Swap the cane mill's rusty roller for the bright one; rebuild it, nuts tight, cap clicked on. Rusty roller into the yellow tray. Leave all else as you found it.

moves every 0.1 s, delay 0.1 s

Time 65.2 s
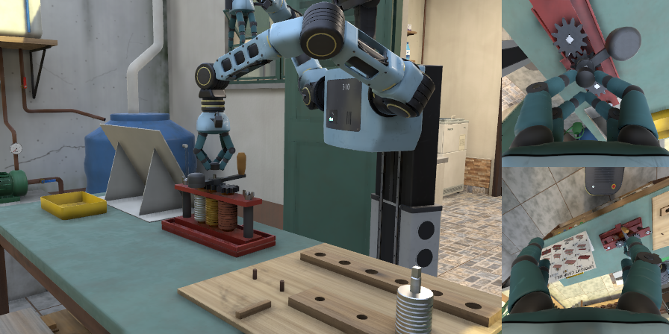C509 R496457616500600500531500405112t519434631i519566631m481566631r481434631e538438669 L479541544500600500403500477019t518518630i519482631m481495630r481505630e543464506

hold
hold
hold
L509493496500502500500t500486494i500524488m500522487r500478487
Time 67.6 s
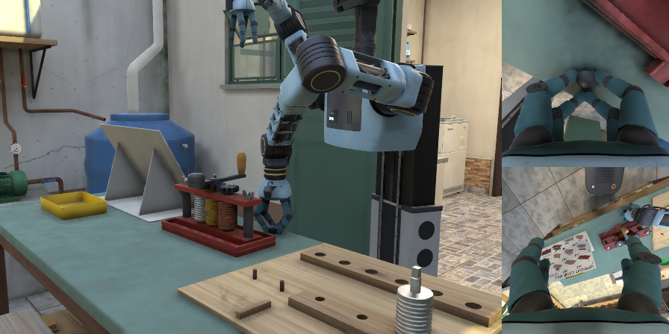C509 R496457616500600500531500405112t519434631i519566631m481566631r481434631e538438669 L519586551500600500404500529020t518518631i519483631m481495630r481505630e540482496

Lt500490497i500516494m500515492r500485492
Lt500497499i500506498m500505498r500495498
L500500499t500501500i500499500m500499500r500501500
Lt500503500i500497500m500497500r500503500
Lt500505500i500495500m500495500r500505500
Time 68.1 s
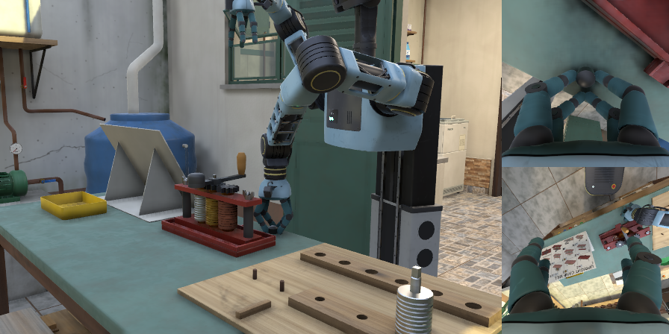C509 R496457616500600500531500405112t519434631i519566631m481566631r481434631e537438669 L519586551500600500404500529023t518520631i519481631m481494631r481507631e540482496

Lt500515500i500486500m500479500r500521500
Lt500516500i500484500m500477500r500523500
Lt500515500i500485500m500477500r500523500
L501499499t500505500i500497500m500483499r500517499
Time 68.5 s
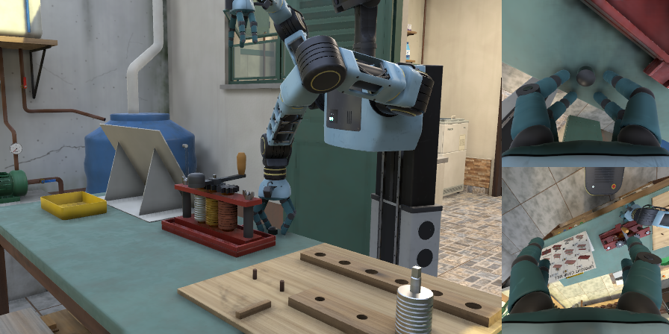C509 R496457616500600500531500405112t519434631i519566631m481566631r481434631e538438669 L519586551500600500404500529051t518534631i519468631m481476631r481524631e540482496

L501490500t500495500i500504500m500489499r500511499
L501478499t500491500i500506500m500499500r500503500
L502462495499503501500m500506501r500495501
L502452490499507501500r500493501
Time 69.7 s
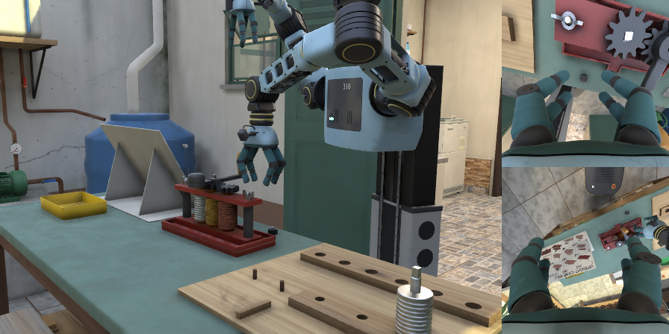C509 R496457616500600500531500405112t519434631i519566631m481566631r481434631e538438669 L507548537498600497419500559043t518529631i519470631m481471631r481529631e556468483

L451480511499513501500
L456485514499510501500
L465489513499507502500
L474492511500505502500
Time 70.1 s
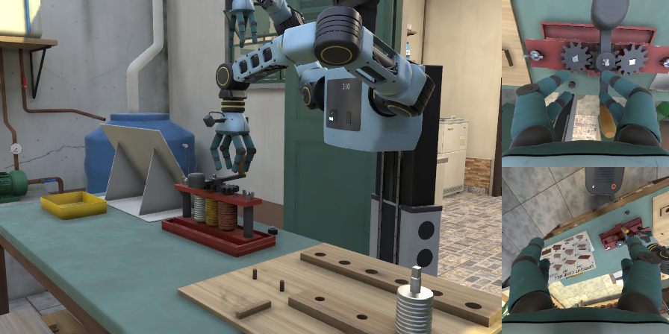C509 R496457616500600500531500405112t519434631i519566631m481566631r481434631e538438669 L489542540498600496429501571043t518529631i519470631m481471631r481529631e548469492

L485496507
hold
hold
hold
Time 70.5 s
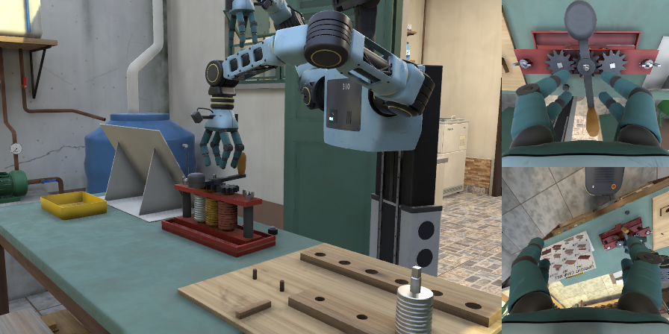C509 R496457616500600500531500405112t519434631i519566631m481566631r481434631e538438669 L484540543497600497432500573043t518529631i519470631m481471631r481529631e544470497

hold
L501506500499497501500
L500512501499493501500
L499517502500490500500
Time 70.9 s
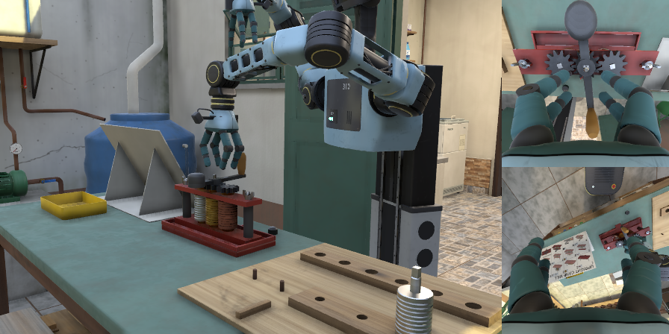C509 R496457616500600500531500405112t519434631i519566631m481566631r481434631e538438669 L484541543496600496430500572043t518529631i519470631m481471631r481529631e544470497

L499518502500490500500
L500518501500493500500
L501516500
L502511500
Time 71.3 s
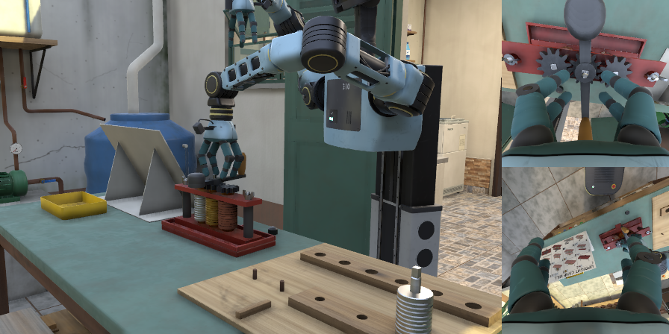C509 R496457616500600500531500405112t519434631i519566631m481566631r481434631e538438669 L483548543497600495423501564043t518529631i519470631m481471631r481529631e542472498

hold
hold
hold
L501500499t500496500i500505500m500505500r500495500
hold
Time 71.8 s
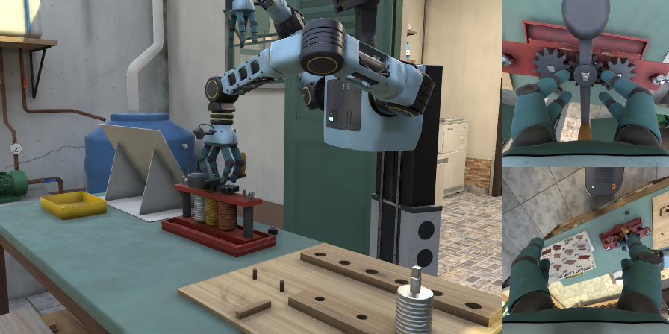C509 R496457616500600500531500405112t519434631i519566631m481566631r481434631e538438669 L483550543497600495423500564043t518529631i519470631m481471631r481529631e541473498

Lt500496500i500505500m500505500r500495500
Lt500496500i500505500m500505500r500495500
Lt500496500i500505500m500505500r500495500
Lt500496500i500505500m500505500r500495500
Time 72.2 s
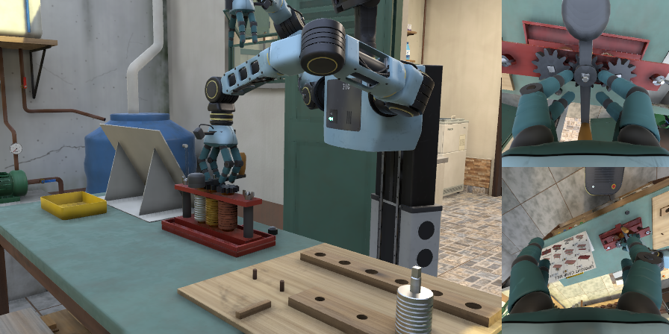C509 R496457616500600500531500405112t519434631i519566631m481566631r481434631e538438669 L483550543497600495423500564033t518524631i519476631m481476631r481524631e541474498

Lt500498500i500499500m500505500r500495500
Lt500501500i500499500m500505500r500495500
Lm500505500r500496500
Lm500505500r500495500
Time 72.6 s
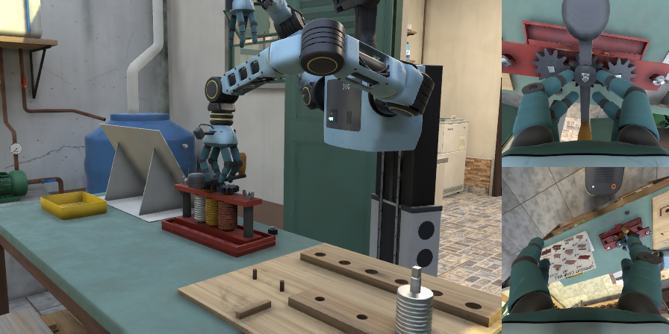C509 R496457616500600500531500405112t519434631i519566631m481566631r481434631e538438669 L483550543497600495423500564030t518523631i519477631m481482631r481518631e542473498

Lm500505500r500496500
Lm500501500r500495500
Lt500493498i500511497m500511496r500490496
L501498500t500479492i500531486m500530483r500471484
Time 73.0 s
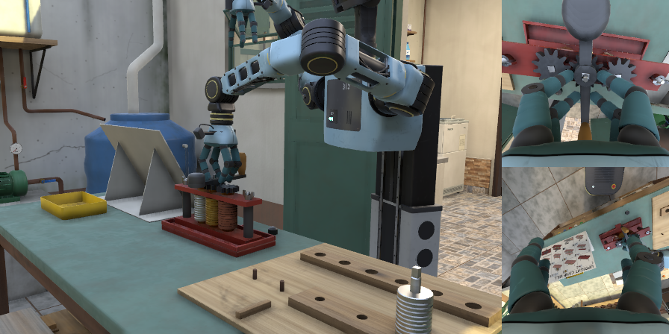C509 R496457616500600500531500405112t519434631i519566631m481566631r481434631e538438669 L483550543497600495423500564031t518523631i519477631m481485632r481514631e542473498

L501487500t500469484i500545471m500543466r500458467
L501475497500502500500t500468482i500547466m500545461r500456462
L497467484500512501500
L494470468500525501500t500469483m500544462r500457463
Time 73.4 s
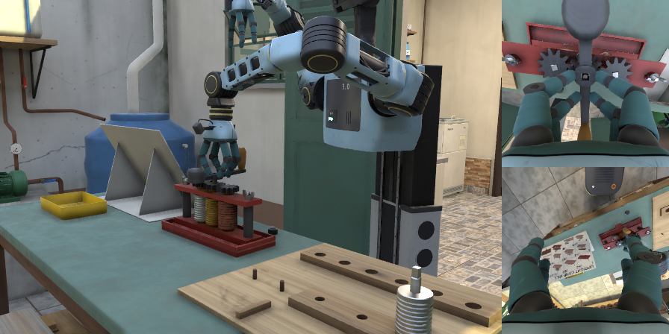C509 R496457616500600500531500405112t519434631i519566631m481566631r481434631e538438669 L483545542497600496424500565024t518520629i519480631m481487631r481512630e542472498

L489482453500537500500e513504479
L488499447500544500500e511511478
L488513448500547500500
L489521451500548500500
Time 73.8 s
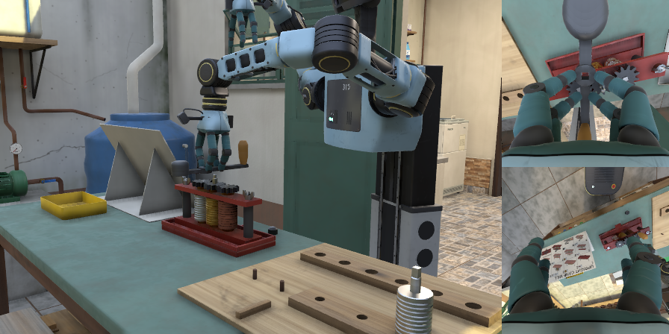C509 R496457616500600500531500405112t519434631i519566631m481566631r481434631e538438669 L479541527495600498459500591021t518518629i519481630m481488631r481512630e547473491

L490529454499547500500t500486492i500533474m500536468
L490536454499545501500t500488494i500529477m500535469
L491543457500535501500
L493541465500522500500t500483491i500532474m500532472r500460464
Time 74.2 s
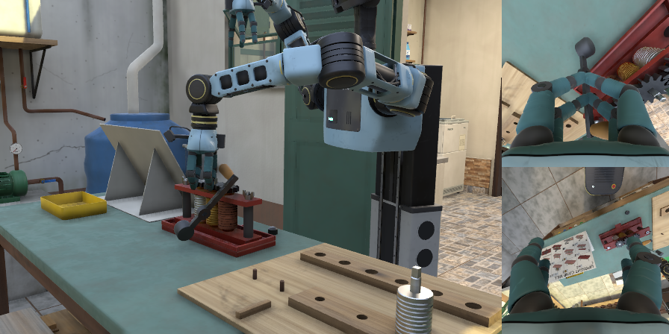C509 R496457616500600500531500405112t519434631i519566631m481566631r481434631e538438669 L474552510495600501515500599000t518505623i519495625m481501624r481507629e548481485

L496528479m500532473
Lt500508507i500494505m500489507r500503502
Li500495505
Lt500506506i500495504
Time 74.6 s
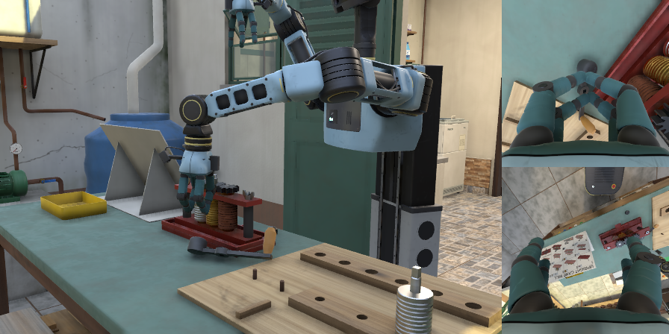C509 R496457616500600500531500405112t519434631i519566631m481566631r481434631e538438669 L473561503495600501528500596000t518507627i519493628m481498627r481510631e548488484

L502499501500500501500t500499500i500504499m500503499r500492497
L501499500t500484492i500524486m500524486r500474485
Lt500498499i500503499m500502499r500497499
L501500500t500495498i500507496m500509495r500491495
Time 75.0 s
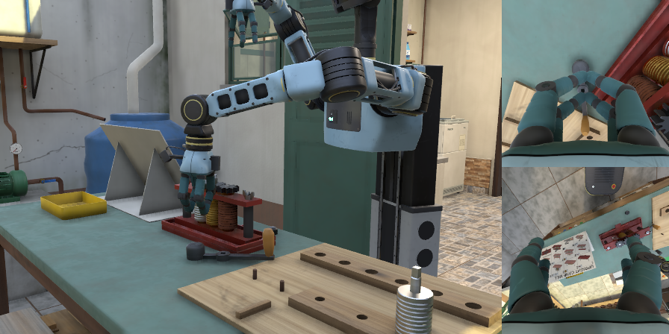C509 R496457616500600500531500405112t519434631i519566631m481566631r481434631e538438669 L473561503495600501528500596000t518507629i519496628m481495629r481506629e548488483

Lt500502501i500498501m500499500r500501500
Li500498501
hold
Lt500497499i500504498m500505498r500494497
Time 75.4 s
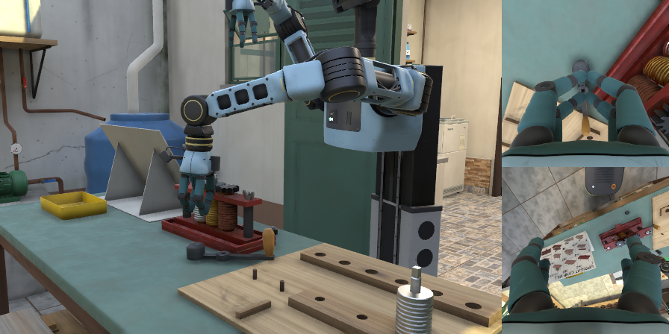C509 R496457616500600500531500405112t519434631i519566631m481566631r481434631e538438669 L473561503495600501528500596000t518510630i519494629m481493629r481507630e548488483

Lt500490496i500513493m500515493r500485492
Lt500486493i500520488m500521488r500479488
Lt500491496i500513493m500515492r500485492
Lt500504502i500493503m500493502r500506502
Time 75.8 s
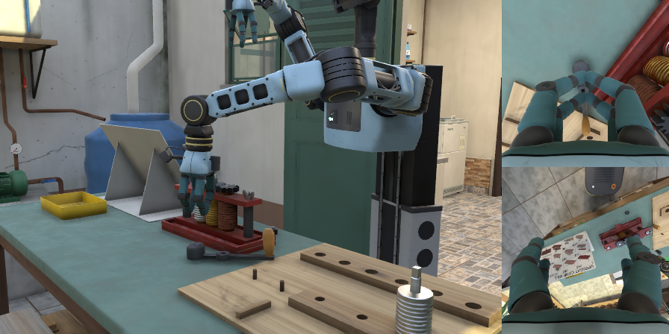C509 R496457616500600500531500405112t519434631i519566631m481566631r481434631e538438669 L473561503495600501528500596000t518507629i519496628m481495629r481506629e548488483

Lt500512502i500485503m500486502r500513502
L501501500t500523502i500474503m500475502r500525502
L501505499500499499500t500521501i500477501m500477501r500523501
L500511497500497498500m500485500r500515500
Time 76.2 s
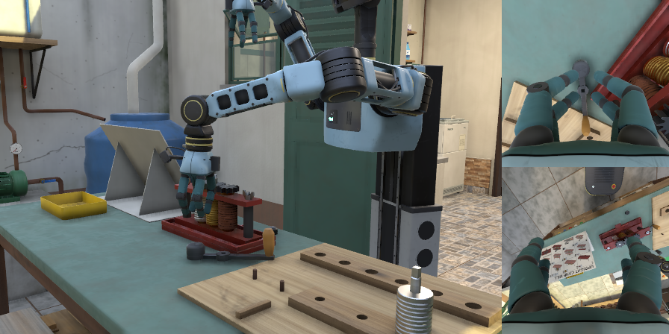C509 R496457616500600500531500405112t519434631i519566631m481566631r481434631e538438669 L473561503495600501527500596030t518524631i519478632m481478631r481522631e548488483

L500516495499496497500
L499519494499495497500i500498500m500498500r500502500
L499521495499496497500
L500521496499497498500t500499500
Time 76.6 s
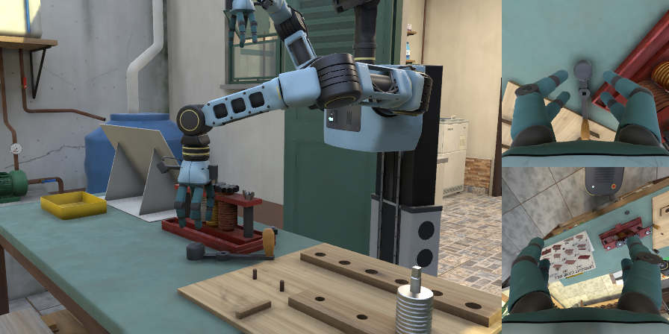C509 R496457616500600500531500405112t519434631i519566631m481566631r481434631e538438669 L472567501498600501523500597048t518532631i519468631m481468631r481532631e546491485

L501520499m500501500r500499500
L501519500
L501519500
L501519500
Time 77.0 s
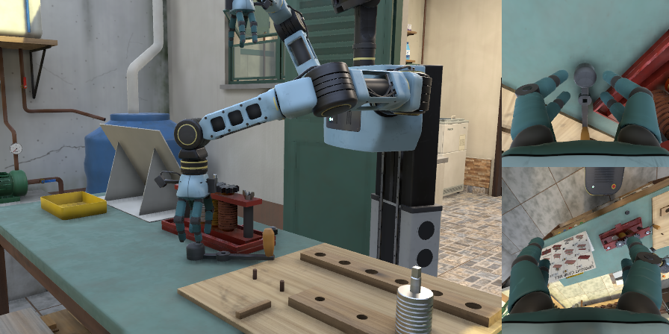C509 R496457616500600500531500405112t519434631i519566631m481566631r481434631e538438669 L472575500500600500521500598047t518531631i519468631m481468631r481532631e544495487

L501519500
L502518500
L502516500
L502511500
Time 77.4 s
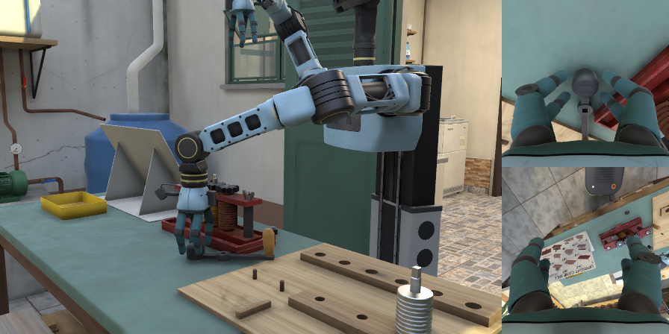C509 R496457616500600500531500405112t519434631i519566631m481566631r481434631e538438669 L472582500500600500521500598047t518531631i519468631m481468631r481531631e543499488

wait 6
L501499501
hold
hold
L501498500t500488500i500512500m500512500r500488500
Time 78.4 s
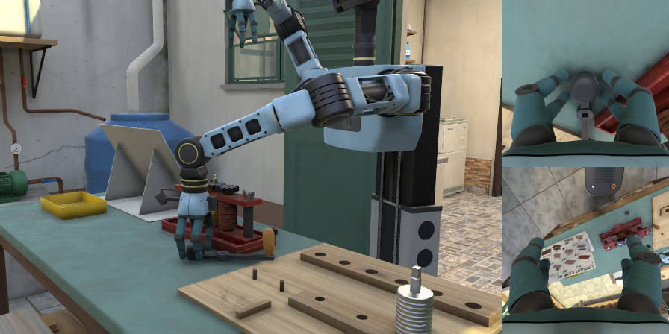C509 R496457616500600500531500405112t519434631i519566631m481566631r481434631e538438669 L472584501500600500521500598047t518531631i519468631m481469631r481531631e543501489

hold
L501498500t500487500i500513500m500512500r500488500
Lt500494500i500506500m500505500r500494500
Lt500499500i500506500m500500499r500495500
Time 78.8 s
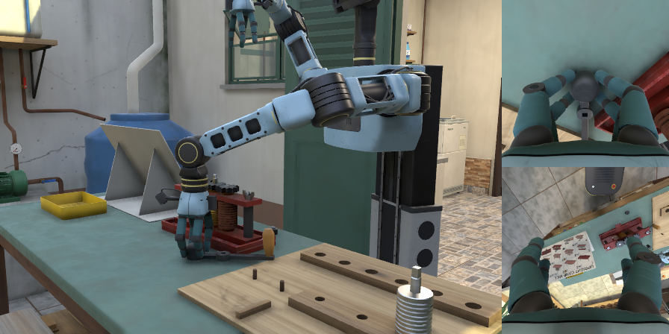C509 R496457616500600500531500405112t519434631i519566631m481566631r481434631e538438669 L472583500500600500521500598024t518519632i519479631m481479631r481521631e543501489

Lt500492497i500511496m500512496r500489496
Lt500479490i500531484m500532484r500470485
Lt500468481i500544468m500545470r500456469
Lt500467479i500546464m500546465r500454464
hold
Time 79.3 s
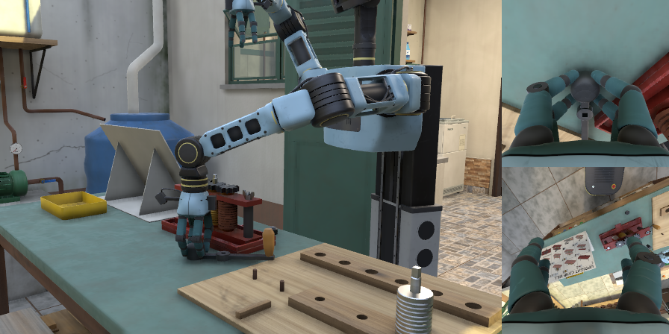C509 R496457616500600500531500405112t519434631i519566631m481566631r481434631e538438669 L472584500500600500521500598015t519515630i519484631m481483630r481516631e543501489

L501497501t499470481
L501495501
L501492501501501500500t497474483
L501490502501503500500
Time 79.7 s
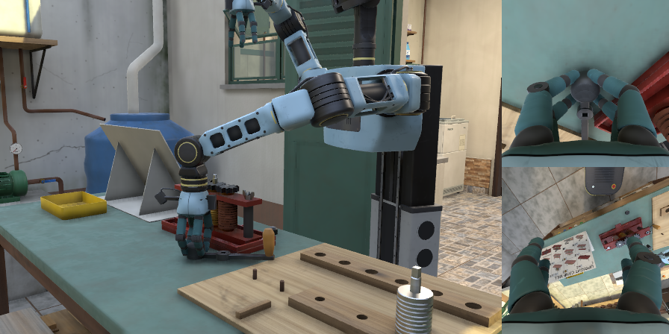C509 R496457616500600500531500405112t519434631i519566631m481566631r481434631e538438669 L472583501500600500521500598010t521510628i519485630m481483630r481516630e543500489

L499491504500507500500t497475484i500544465m500544466r500456465
L498493507500511500500
L496495510500516500500
L495495512500520500500
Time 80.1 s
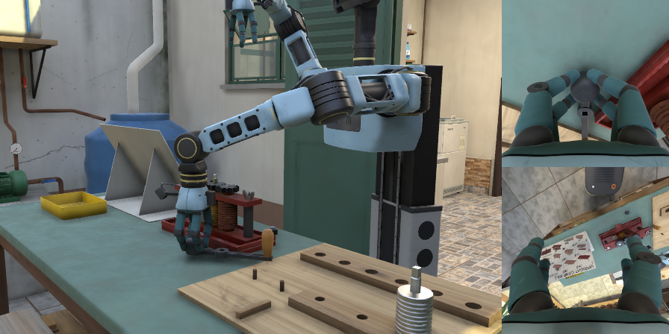C509 R496457616500600500531500405112t519434631i519566631m481566631r481434631e538438669 L471581502500600500528500596009t521509628i519485630m481483630r481516631e543499489

L494497514500522500500
L494498514500523500500t497478486i500541468m500544467r500456466
L494499514500523500500
L494499514500523500500i500540469m500543468r500456467
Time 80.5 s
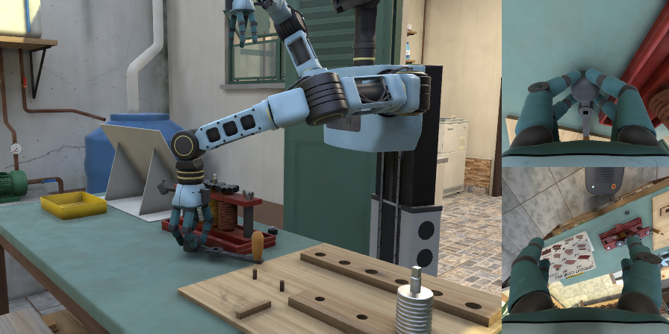C509 R496457616500600500531500405112t519434631i519566631m481566631r481434631e538438669 L469580506500600501551500586005t521508627i519486630m481483630r481517631e541500492

L494499514500523500500
L494500513500522500500t497479487i500540470m500542469r500457468
L495502512500520501500
L496503510499517501500
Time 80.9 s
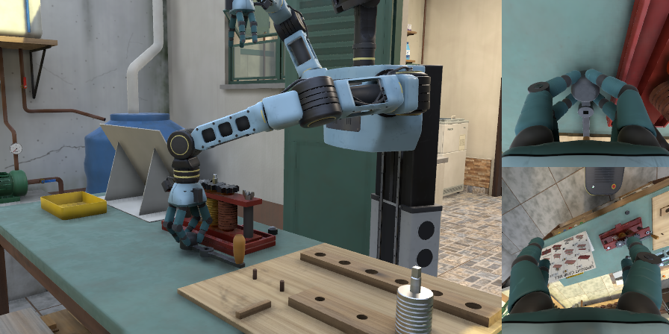C509 R496457616500600500531500405112t519434631i519566631m481566631r481434631e538438669 L466581511500600501573499568005t522508627i519487630m481483630r481517631e538502497

L498503507499512500500
L500504504
L501504502
L501503501499501500500
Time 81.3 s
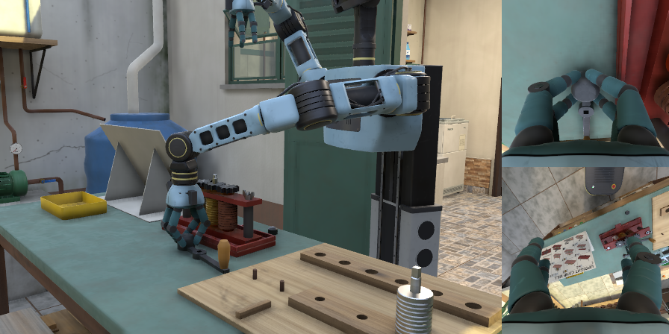C509 R496457616500600500531500405112t519434631i519566631m481566631r481434631e538438669 L465582514500600500583500555005t522508627i519487630m481484630r481517631e537504499

hold
hold
hold
L501501499t498482489i500535475m500538474r500461473
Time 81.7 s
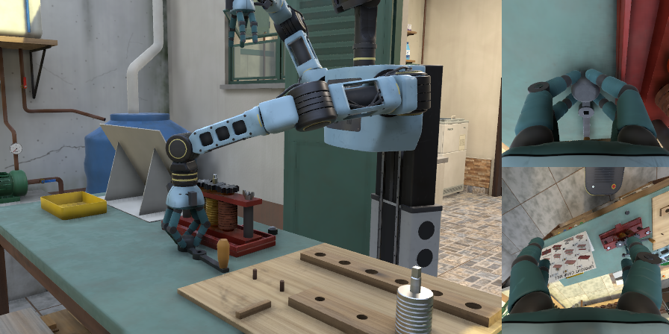C509 R496457616500600500531500405112t519434631i519566631m481566631r481434631e538438669 L465583514500600499584500555005t522508627i519487630m481484630r481517631e536504500

Lt498498498i500516491m500519491r500480490
Lt497520504i500488501m500491501r500508500
L502500500501500500500t497527504i500478502m500480501r500518500
L502500500t497528503i500475502m500477501r500520500
L502497500t499515500i500483500m500484500r500515500
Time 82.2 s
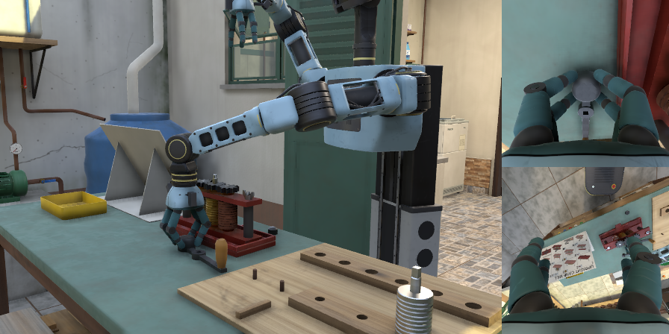C509 R496457616500600500531500405112t519434631i519566631m481566631r481434631e538438669 L465583514500600499584500555031t520524631i519478630m481477631r481524631e536504500

L502488500t499504500i500494500m500494500r500506500
L502477501500498501500t500499500m500499500r500501500
L501466500500487501500i500501500m500501500r500499500
L502462500500473500500e501478495
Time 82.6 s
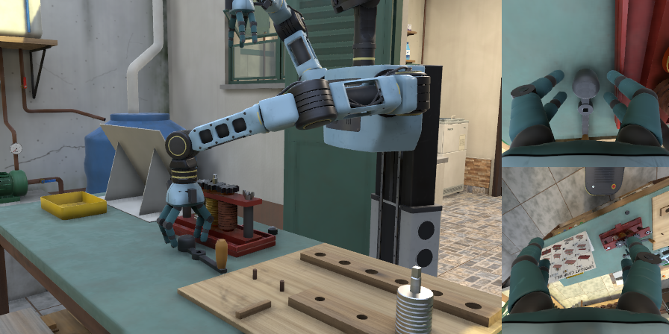C509 R496457616500600500531500405112t519434631i519566631m481566631r481434631e538438669 L465580514500600500583500555059t518537631i519463631m481463631r481537631e537502499

L502464501501459499500e500479499
L502469501501451499500
L501474502500447500500
L502476502500446500500
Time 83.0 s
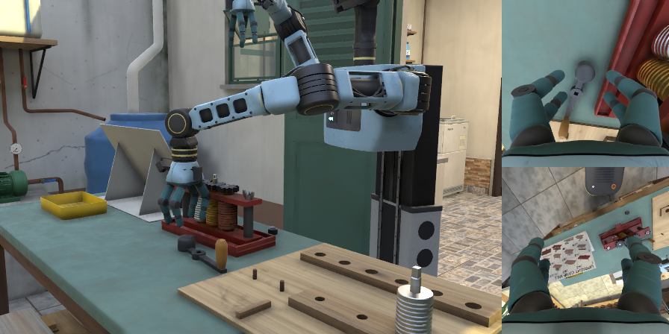C509 R496457616500600500531500405112t519434631i519566631m481566631r481434631e538438669 L465568514500600500553500585057t519537631i519463631m481463631r481537631e538495497

L502478503500446500500
L502479504500446500500
L502480505500446500500
L503480505500445499500
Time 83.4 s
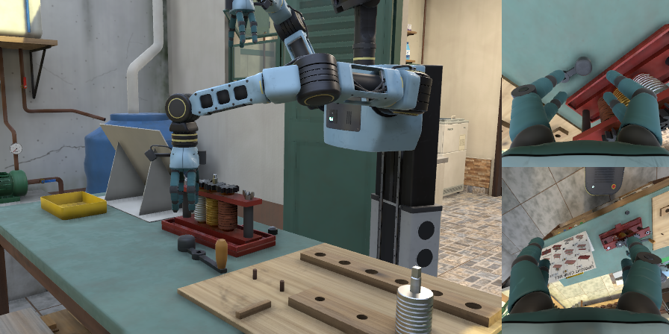C509 R496457616500600500531500405112t519434631i519566631m481566631r481434631e538438669 L465560515500600500490500599057t519537631i519463631m481463631r481537631e538490496

L503481506500445499500e501486505
L502481506500446500500
L503481507500446500500
L503481508500446500500
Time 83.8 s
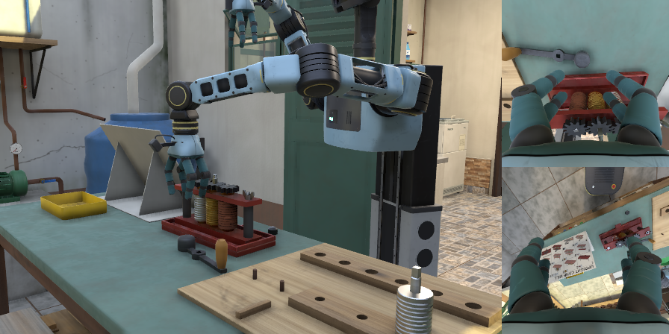C509 R496457616500600500531500405112t519434631i519566631m481566631r481434631e538438669 L465553517500600500430500571057t519537631i519463631m481463631r481537631e539485497

L504482509500445500500
L504482511500445500500
L504482513500446500500
L504483515500446500500
